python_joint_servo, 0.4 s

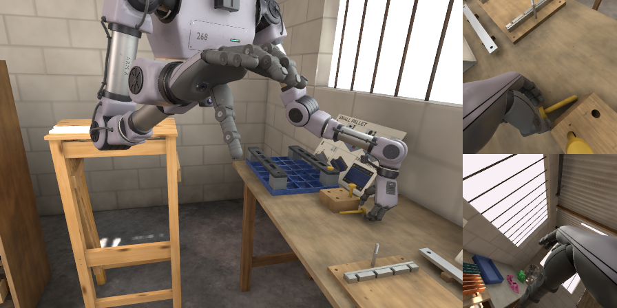R joints -15 10 136 0 -29 0, 484 -289 425, 83 -6 -56, 56 16 81, 96, tips 15 -12 123, 26 105 124, 5 106 125, -16 106 122, -40 102 103. L joints 19 14 59 25 -82 -45, 425 378 27, -50 19 -85, -64 58 50, 36, tips 15 -21 125, 23 -73 126, 5 -72 125, -11 -40 66, -27 -38 59. Torso joints 643. Base. Camera 690 -540 482, -68 67 -31, 69 72 3
right.servo_j([-0.255, 0.173, 2.372, 0.003, -0.500, -0.001])
right.gripper.move(0.096)
right.move_thumb(0.015, -0.012, 0.123)
right.move_index(0.026, 0.105, 0.124)
right.move_middle(0.005, 0.106, 0.125)
right.move_ring(-0.016, 0.106, 0.122)
right.move_little(-0.040, 0.102, 0.103)
left.servo_j([0.338, 0.249, 1.030, 0.439, -1.425, -0.787])
left.gripper.move(0.036)
left.move_thumb(0.015, -0.021, 0.125)
left.move_index(0.023, -0.073, 0.126)
left.move_middle(0.005, -0.072, 0.125)
left.move_ring(-0.011, -0.040, 0.066)
left.move_little(-0.027, -0.038, 0.059)
torso.move(0.643)
base.move(0.000, 0.000, 0.000)

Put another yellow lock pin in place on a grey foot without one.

left.servo_j([0.337, 0.249, 1.030, 0.438, -1.421, -0.788])
left.gripper.move(0.026)
left.move_thumb(0.015, -0.027, 0.125)
left.move_index(0.022, -0.067, 0.126)
left.move_middle(0.005, -0.066, 0.125)
